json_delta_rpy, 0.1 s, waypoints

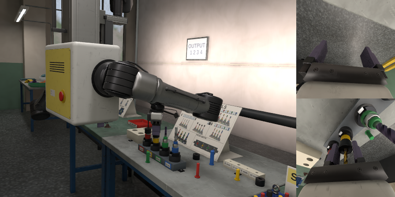R 415 23 127, 0 0 -100, -70 -71 0, 36. L 256 368 118, 0 0 -100, 0 -100 0, 94. Base. Camera -395 -918 458, 62 78 -13, 78 -62 4

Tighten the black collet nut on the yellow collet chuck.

{"right": {"position": {"x": 0.1, "y": 0.0, "z": 0.8}, "rotation": {"roll": 0.0, "pitch": 0.0, "yaw": -10.5}, "grip": 0.25}, "left": {"position": {"x": 0.2, "y": 0.6, "z": 1.0}}, "base": {"forward": -0.1, "left": -0.1, "turn_left": 0.0}}
